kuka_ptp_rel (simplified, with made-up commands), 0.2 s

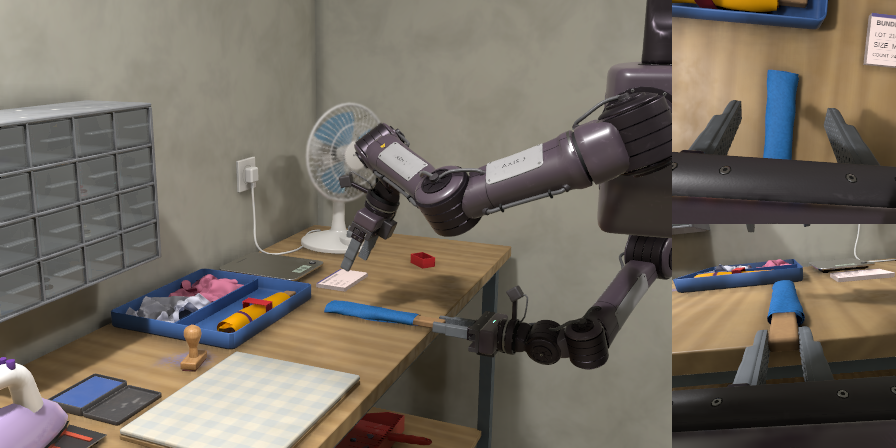R joints -6 5 -67 77 73 10 -162, 424 -12 830, 100 -6 0, -6 -100 0, 27. L joints 65 4 -58 64 -82 -54 -52, 616 -25 944, 42 -2 -91, -4 -100 0, 77. Torso joints 758. Base. Camera 24 1420 1405, 39 -89 -24, -92 -40 -1

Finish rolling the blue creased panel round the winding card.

R: PTP_REL {A1 0.11, A2 0.18, A3 -0.11, A4 0.36, A5 0.04, A6 0.16, A7 -0.24}
R: GRIP(20.2)
